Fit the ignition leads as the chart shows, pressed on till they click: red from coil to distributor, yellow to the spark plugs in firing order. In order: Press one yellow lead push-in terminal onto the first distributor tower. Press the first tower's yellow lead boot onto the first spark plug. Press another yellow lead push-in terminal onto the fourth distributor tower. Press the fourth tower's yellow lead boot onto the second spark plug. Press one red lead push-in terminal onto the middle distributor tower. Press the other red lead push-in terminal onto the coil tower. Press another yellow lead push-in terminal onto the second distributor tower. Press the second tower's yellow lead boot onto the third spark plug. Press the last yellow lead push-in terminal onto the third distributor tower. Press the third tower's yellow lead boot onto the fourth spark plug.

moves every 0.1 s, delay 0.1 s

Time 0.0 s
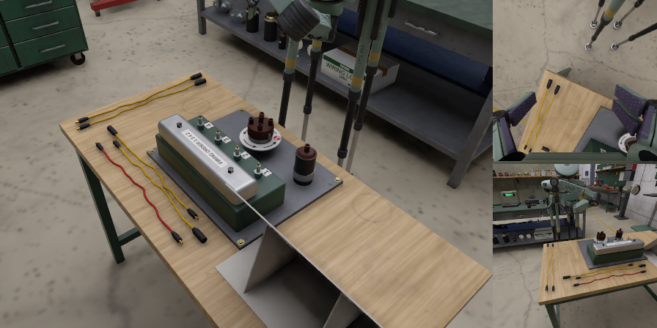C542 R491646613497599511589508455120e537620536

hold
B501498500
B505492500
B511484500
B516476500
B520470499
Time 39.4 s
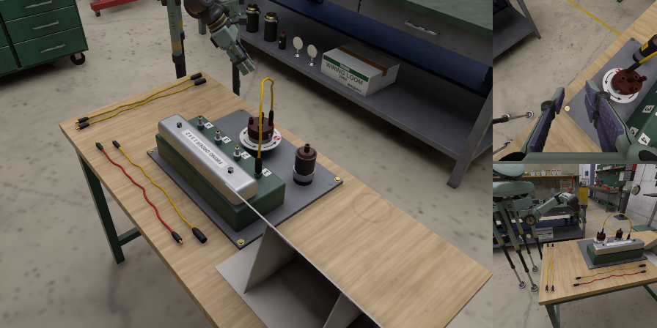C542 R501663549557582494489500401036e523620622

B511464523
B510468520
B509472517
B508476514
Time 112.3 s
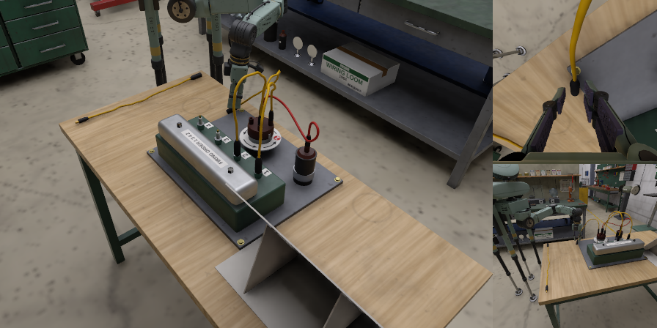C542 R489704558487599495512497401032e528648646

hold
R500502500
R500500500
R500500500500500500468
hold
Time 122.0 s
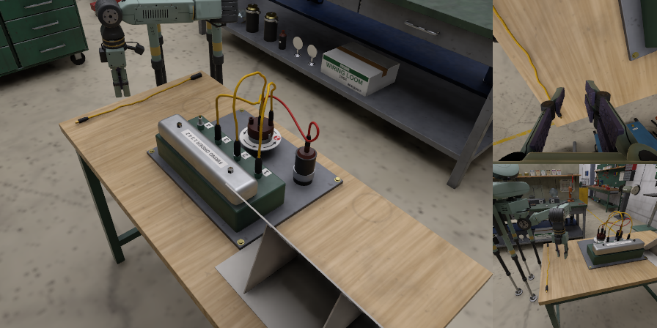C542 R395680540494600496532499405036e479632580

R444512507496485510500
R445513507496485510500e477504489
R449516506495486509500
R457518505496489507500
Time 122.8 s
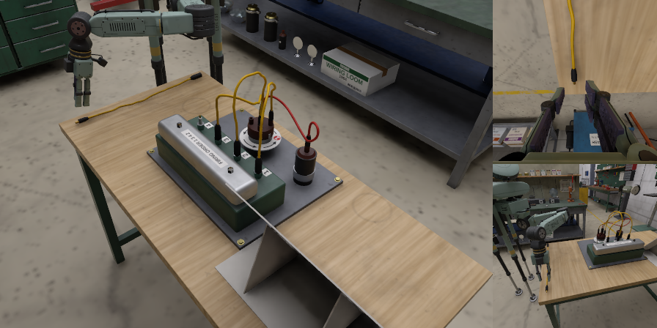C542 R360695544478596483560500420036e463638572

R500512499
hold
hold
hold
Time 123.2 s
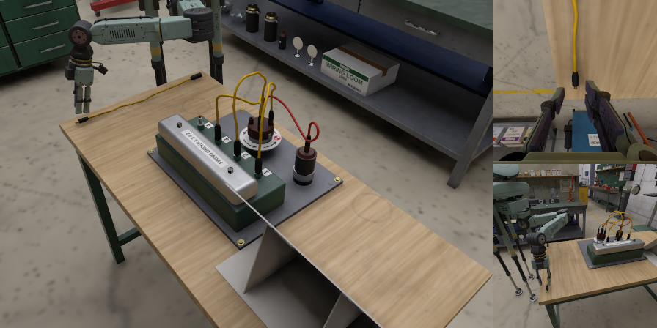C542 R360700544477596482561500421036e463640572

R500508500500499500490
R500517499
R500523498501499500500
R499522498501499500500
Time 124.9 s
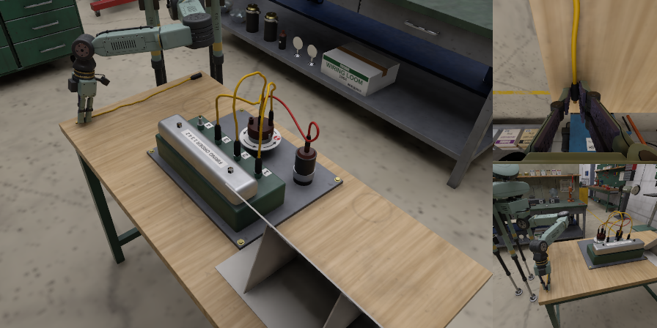C542 R360710543478596482563500422014e462644571

R500494500
R501486498501501499500
R507476493502503497500
R513473487503505495500
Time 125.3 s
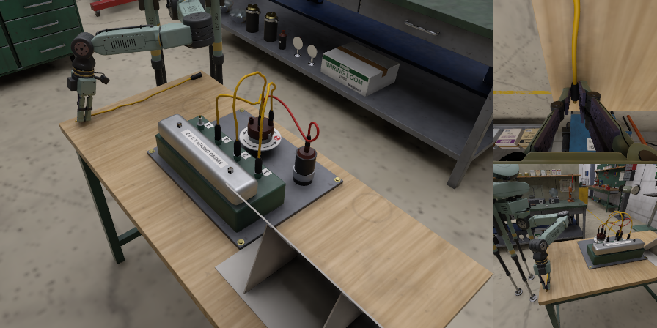C542 R360707543479596483562500421014e462642571

R522472478505507493500
R528474472507509490500e496487502
R533475468508511488500e490485501
R534475466507513487500
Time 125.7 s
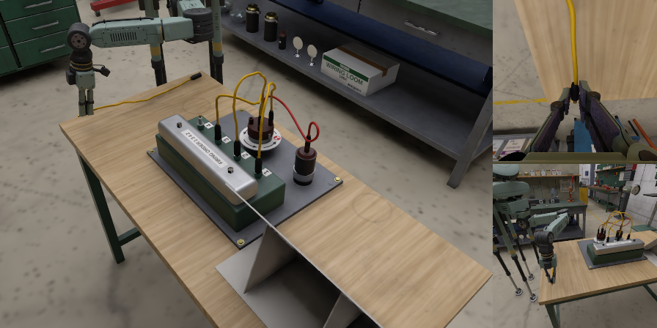C542 R370696534488599493553500415014e461637572

R536476464506513486500
R537477463506513486500
R536477464505513485500
R536476464504513485500e468486499
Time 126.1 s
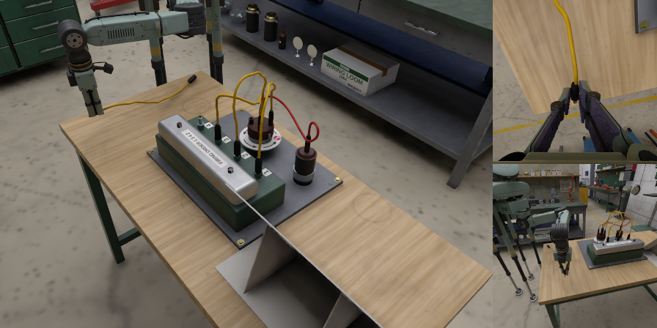C542 R385686519506600504536501407014e452634571

R536476464503513484500e465487500
R537476463503513484500e462491501
R538477465502513484500e462493501
R539478469501513484500
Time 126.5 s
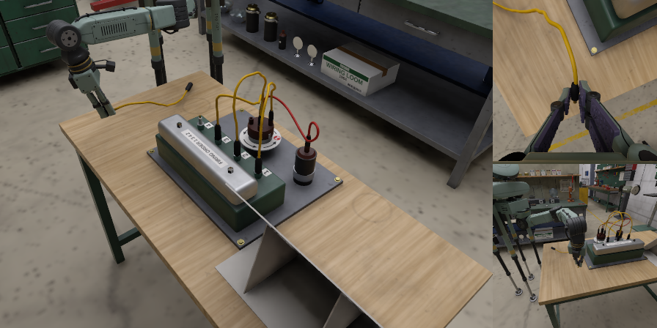C542 R400676504527596507519502402014e437630571

R543481477500513483500
R547484485500513483500
R552489496499513483500
R555492504499513483500e548481508
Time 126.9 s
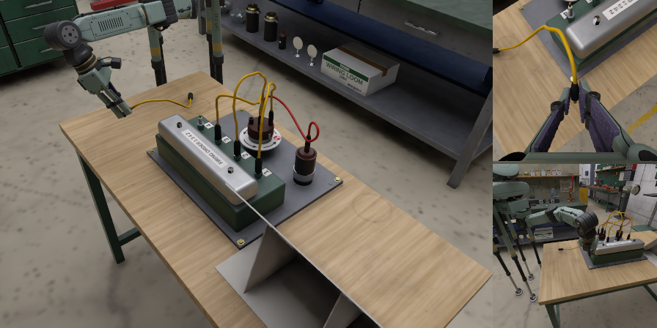C542 R418669496548588501501501400014e439627572

R556495509499513484500e552478513
R556495510499513485500e549478516
R555495510498512485500e547479520
R555495510498512485500e543479523
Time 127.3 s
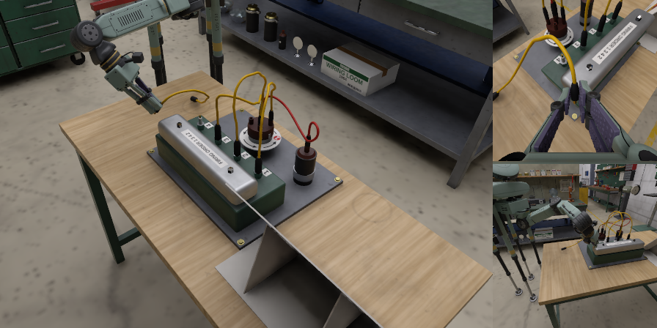C542 R441666500566575488482500402014e460618578

R555496511497512485500e546485525
R555496511496513486500e551498524
R554495510495513486500e552504525
R554495510495512486500e552510527
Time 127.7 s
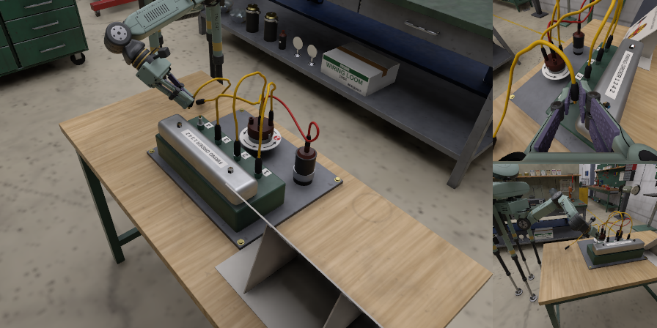C542 R464665504576559471464500407014e481615589

R555495510494512486500e553514531
R555496510493512487500e552517535
R551499508493512488500e546518536
R545503507494510489500e540522534
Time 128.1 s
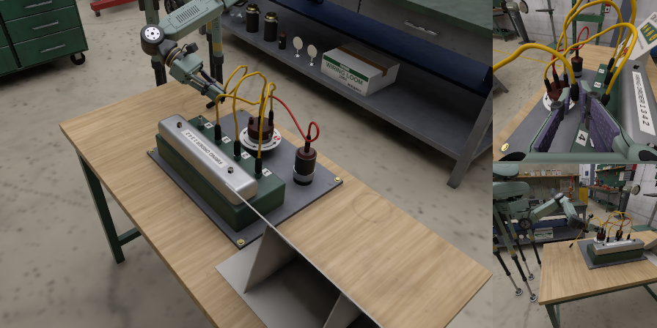C542 R486662508578540453448501414014e502621603

R536511505495508491500e531522527
R527518502496505494500e519516517
R516522499498503497500
R508524497
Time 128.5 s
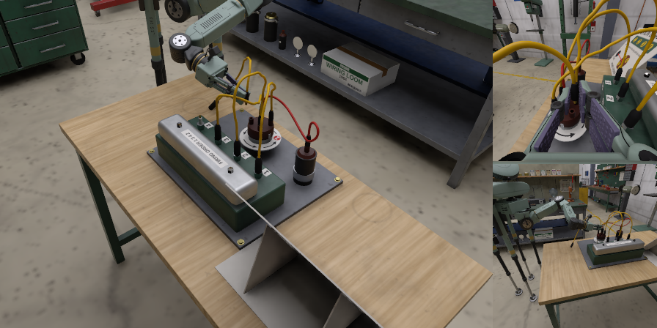C542 R500668510577528443440501420014e511628611

R504520498
R501513499
R500506500
hold
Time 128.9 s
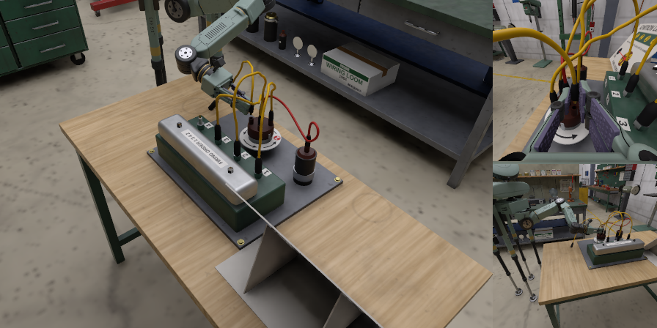C542 R501675509577528442439501421014e511631610

hold
hold
hold
hold
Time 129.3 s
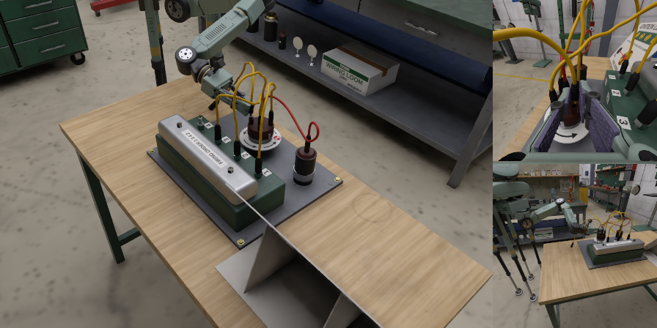C542 R501675509576528442439501421014e511631610

hold
hold
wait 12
R500503500
R500505501499499501500
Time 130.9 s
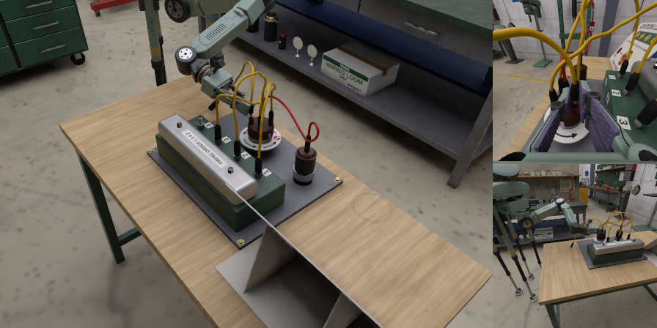C542 R501675509577528442439501421014e511632610

R500508501
R500509501
R501512501500500501500
R501515500501500502500
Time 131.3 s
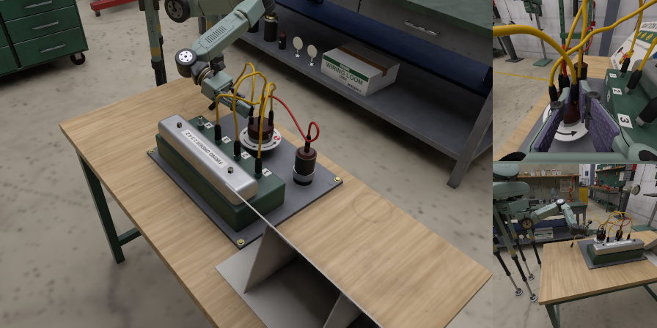C542 R501678510577528443440500420014e512634609

R500518499502500502500
R500518499503500502500
R500516499
R500514500
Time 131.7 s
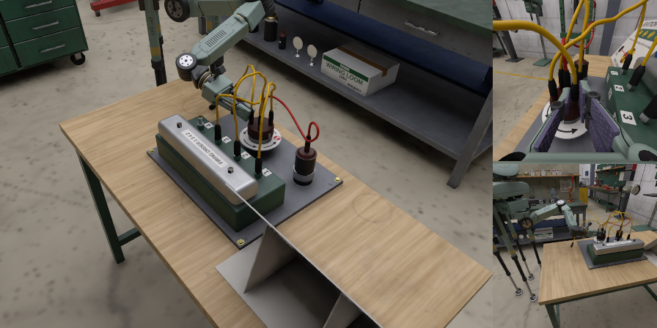C542 R501680510577528443440500420014e512636608

R500509500502501502500
R500505500502501501500
R500504500
R500504500501500501500
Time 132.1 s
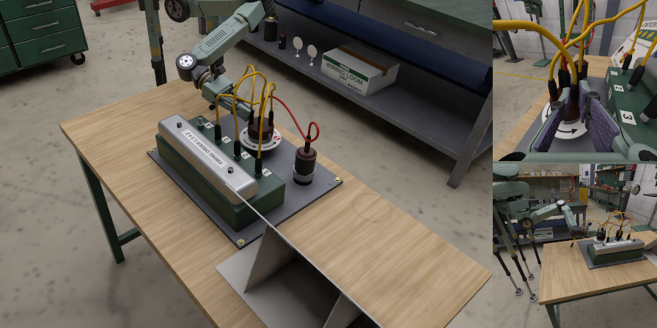C542 R501680510577527442440500420014e512635609

hold
hold
R500503500501500501510
R500502500501500501509
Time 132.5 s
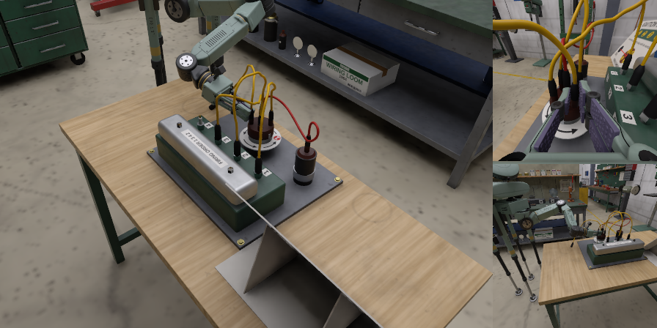C542 R501680510577527442440500420014e512635609

R500501500
hold
hold
hold
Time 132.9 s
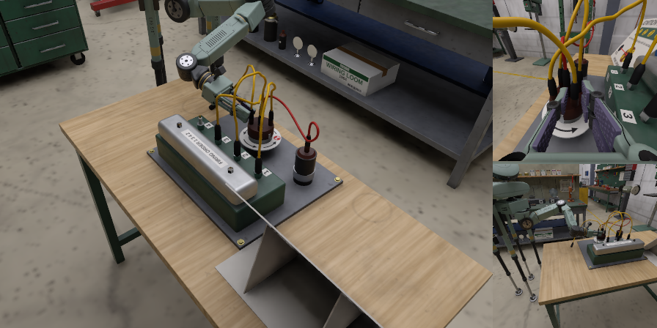C542 R501681510577528442440500420023e512635609

hold
hold
R494496504
R487491509500500500513
R479485514500500502500e497488501
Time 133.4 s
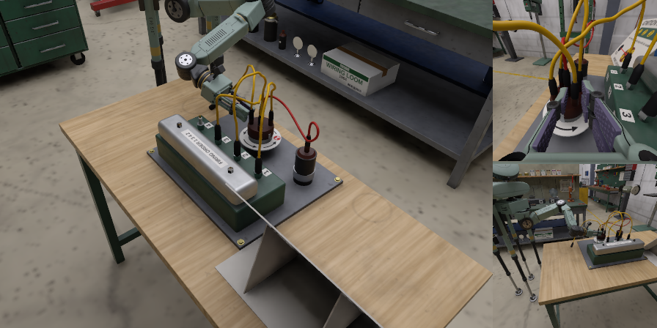C542 R499679511577529442440500420023e512634609

R472481517501501505500
R464478520502502510500
R459478521503503514500
R455481522504504519500
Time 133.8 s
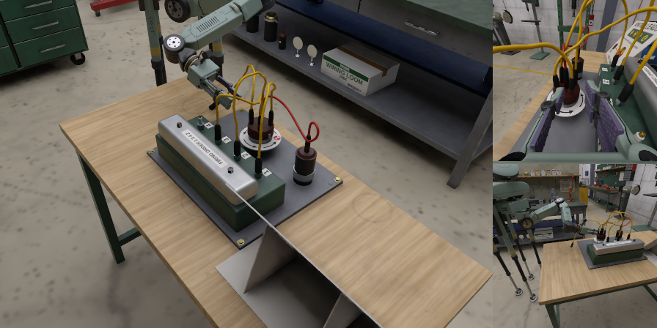C542 R485671519570539441438494422036e511630611

R458486524505505522500
R469494529505506523500
R481501536506508524500
R496509544506509524500e531530550
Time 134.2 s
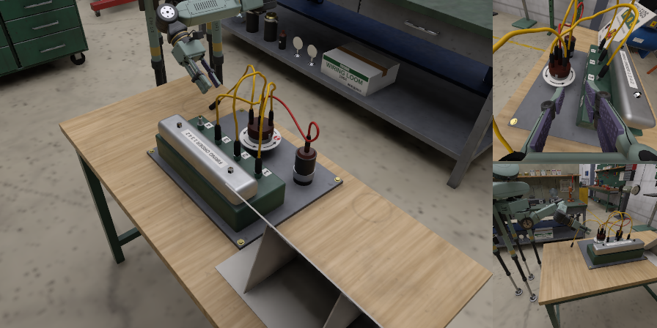C542 R471667531549562439435479427036e517635618

R507515548506509524500e533541564
R514519552506510524500e528550575
R515520552506511523500
R516519552506512522500
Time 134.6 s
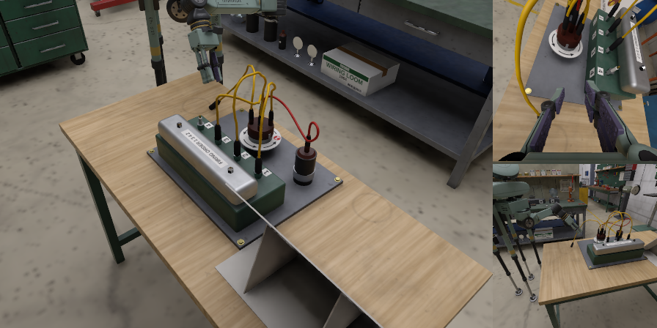C542 R475674552517578440435463434036e528654647

R515520552507513522500
R513520546506512521500
R510521537505511518500
R505523523504509513500
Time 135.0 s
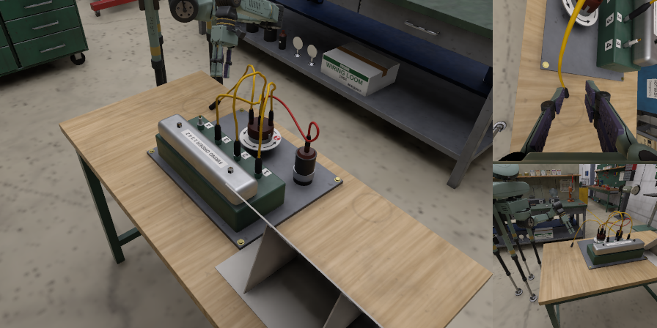C542 R481682571484583446436450441036e525678673

R501525510503506509500e489527515
R497524499
R496519494
R497510494
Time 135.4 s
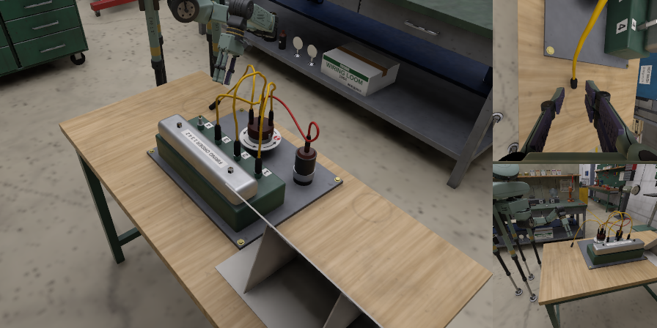C542 R480691572475582449438446444036e521687676

R499504498
hold
hold
R498506497500500500496
R495513493
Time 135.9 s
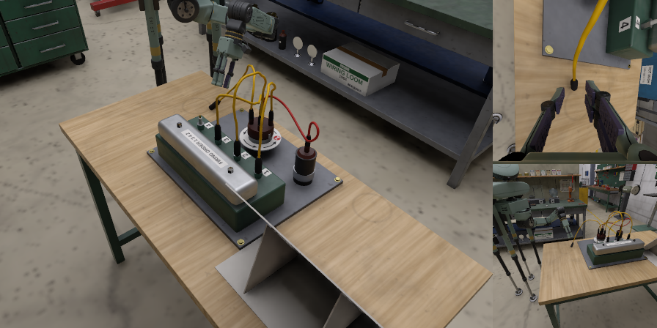C542 R480692571475582449438446443036e521688676

R493520489499501500500
R492524488
R492524488499500499500
R493521489499500499500e497509495
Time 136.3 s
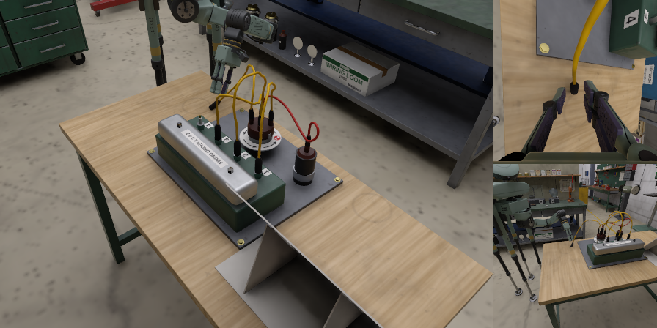C542 R477701567474582449437446444032e520693673

R494516491
R497511493
R498506496
hold
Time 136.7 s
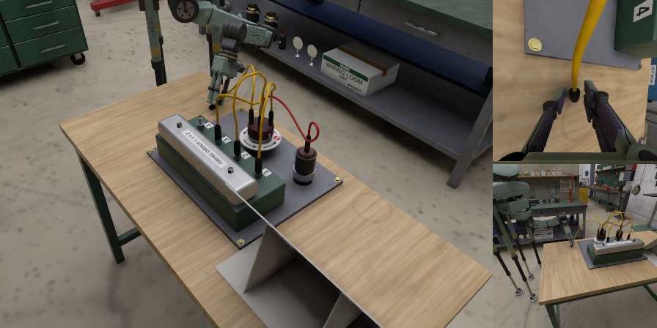C542 R475707563475582448437446445032e519696672

hold
R500499500500500500468
hold
R500500500
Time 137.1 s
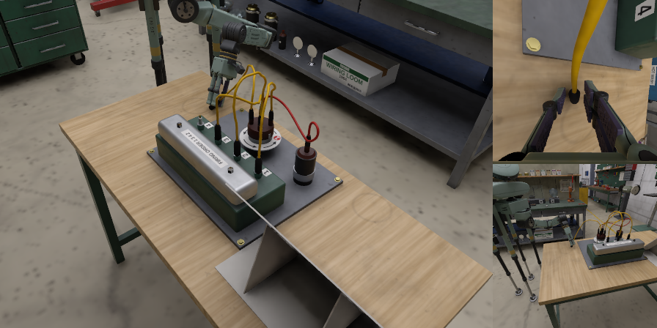C542 R475707563475582448437446445029e519695671

hold
hold
hold
hold
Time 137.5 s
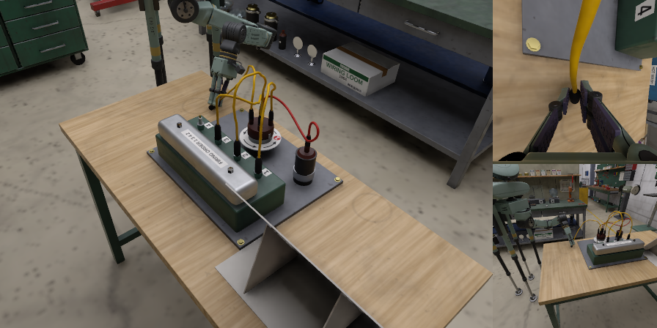C542 R475707563475582448437446445018e519695672

hold
hold
hold
R500492499
R500484498500499499500
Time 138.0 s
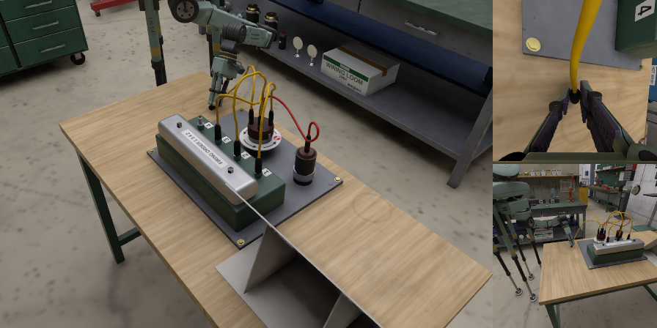C542 R475706563475582448437446445018e519695671

R499475492500498497500
R497471484500498494500
R495468474500497491500
R494468466500495488500
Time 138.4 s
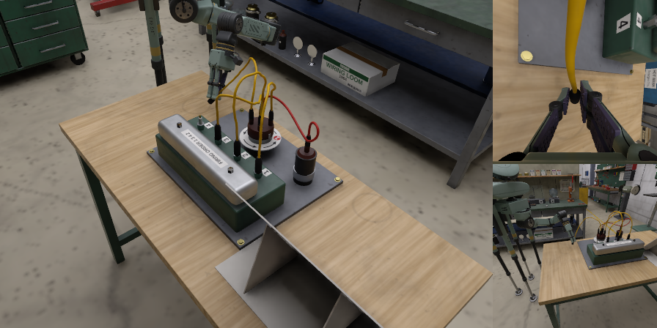C542 R474695557483584448434451443018e525684659

R492467460500494485500e508443437
R492466457500494484500e501440436
R491467457500495484500
R491467456500495484500
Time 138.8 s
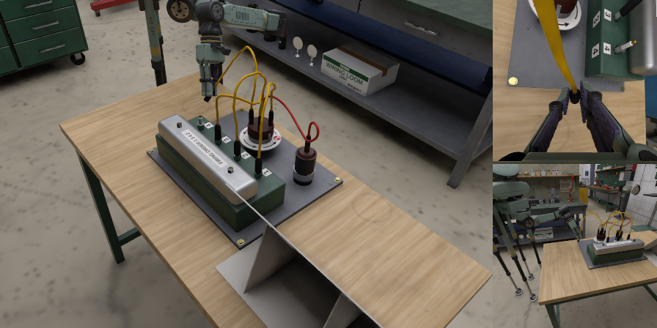C542 R470681540505586449430466437018e526660633

R491466456499495483500
R492466457499496483500
R492467457499497483500
R492469458500498483500e466459459
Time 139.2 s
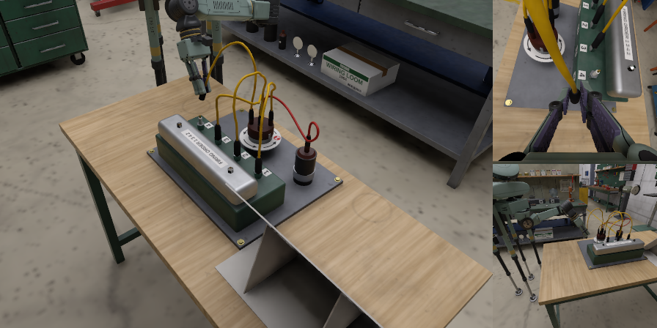C542 R467667522528582450428483432018e515641611

R492473459500498484500e465464464
R495480465499498486500
R498494471499499489500
R501507479500500492500
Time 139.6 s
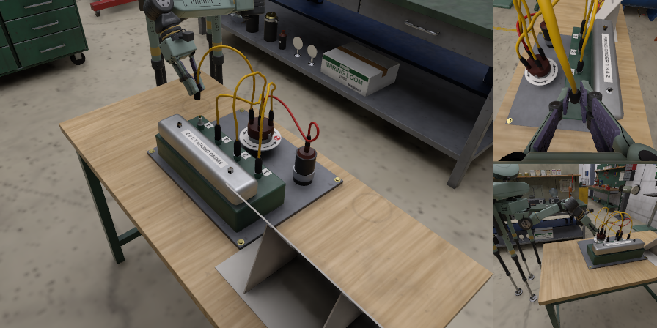C542 R464659507545574451428497430018e502630598

R503519488500500496500
R503523494
R502520498
R501513500
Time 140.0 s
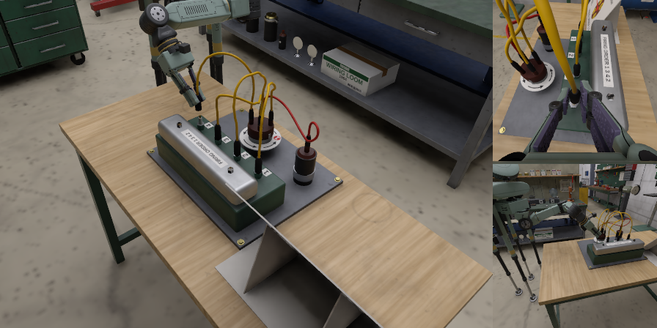C542 R465666504548573451428500430018e501634596

R500507501
hold
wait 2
R501502500
R501505500
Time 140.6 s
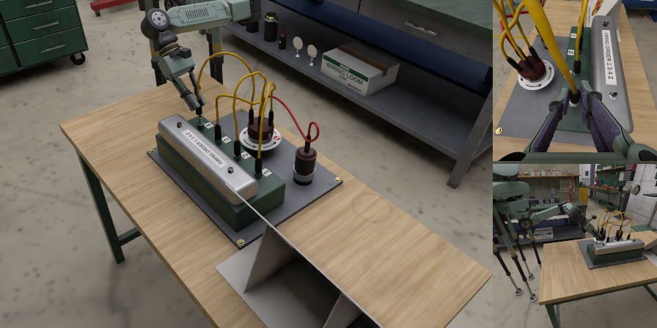C542 R465668504548573451428500430018e501635596

R501509501499500500500
R500512501
R500515501e502503501
R500516500e501503500
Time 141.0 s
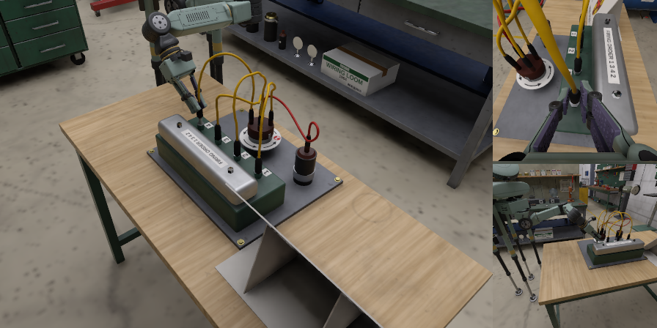C542 R465672504548572450428499430018e502637596

R500517500e502507500
R500520499502501502500
R500520499
R501521499503500502500
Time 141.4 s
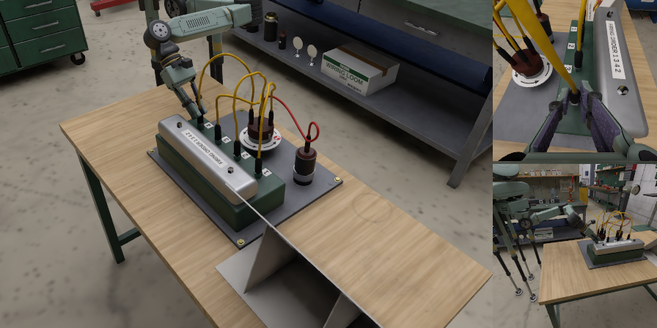C542 R465677504548572450428499431018e503639596

hold
hold
R500511500502500501500
R500507500501500500500
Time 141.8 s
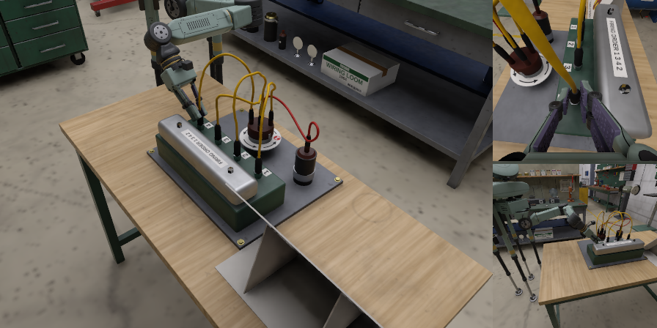C542 R465678504548572449428499430018e503639596

R500506500
hold
hold
R500504500501500500510
R500502500501500500509
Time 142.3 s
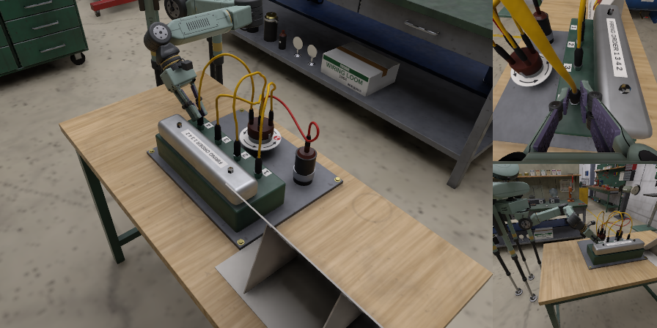C542 R465678504548571449428499430018e503639596

hold
hold
hold
hold
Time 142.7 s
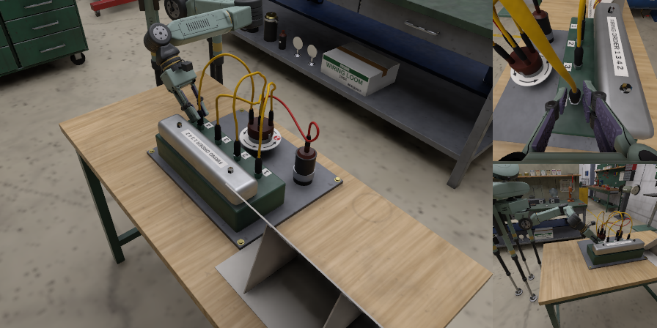C542 R465678504548572450428500430027e503639596

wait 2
R496494504
R493487508500500500509
R488480515
R486477522500500500533
